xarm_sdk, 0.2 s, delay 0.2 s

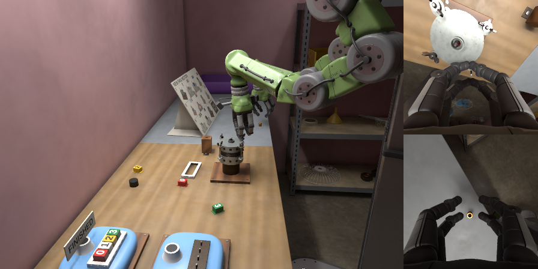R 477 -452 68, -5 -34 -94, -99 13 0, 30, tips 18 -23 146, 18 23 146, -18 23 146, -18 -23 146. L 376 47 149, -8 -7 -99, 64 -77 0, 0, tips 19 3 145, 18 -8 146, -18 -4 144, -18 4 145. Base. Camera -29 1008 563, 48 -79 -37, -86 -51 -4
right.set_servo_cartesian([477.1, -452.0, 68.0, 179.8, -20.1, -97.6])
right.set_gripper_position(204)
right.move_thumb(18.1, -23.5, 146.4)
right.move_index(18.4, 22.8, 146.2)
right.move_middle(-18.4, 22.6, 146.1)
right.move_ring(-18.4, -23.0, 146.4)
left.set_servo_cartesian([375.5, 46.9, 149.1, 179.7, 6.1, 39.8])
left.set_gripper_position(0)
left.move_thumb(19.1, 3.0, 144.7)
left.move_index(18.4, -8.0, 146.2)
left.move_middle(-18.4, -4.0, 144.2)
left.move_ring(-18.4, 4.4, 144.6)
base.move(0.0, 0.0, 0.0)

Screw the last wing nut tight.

right.set_servo_cartesian([476.9, -451.7, 68.1, 179.8, -20.2, -97.6])
right.move_index(18.4, 22.9, 146.2)
right.move_middle(-18.4, 23.3, 145.9)
right.move_ring(-18.4, -22.7, 146.2)
left.set_servo_cartesian([373.4, 54.6, 150.4, 179.7, 5.9, -16.2])
left.set_gripper_position(1)
left.move_thumb(18.2, -35.2, 111.6)
left.move_index(18.4, 46.2, 87.3)
left.move_middle(-18.4, 45.0, 91.2)
left.move_ring(-18.4, -45.2, 89.4)
base.move(0.1, 0.1, 0.0)
